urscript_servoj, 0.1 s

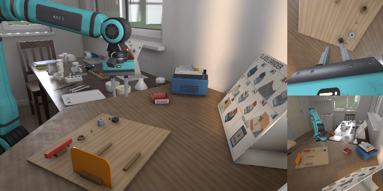R joints 1 -2 104 -1 77 -109, 638 -14 140, 1 -2 -100, -95 -31 -1, 32. Base. Camera 884 -707 414, -21 91 -36, 98 22 0
servoj([0.0182, -0.0320, 1.8128, -0.0152, 1.3446, -1.9002])
rq_move(182)
set_base([0.000, 0.000, 0.0000])

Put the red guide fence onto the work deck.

servoj([0.1470, -0.0819, 1.8826, -0.0144, 1.3388, -1.8458])
rq_move(189)
set_base([0.000, 0.000, -0.0001])
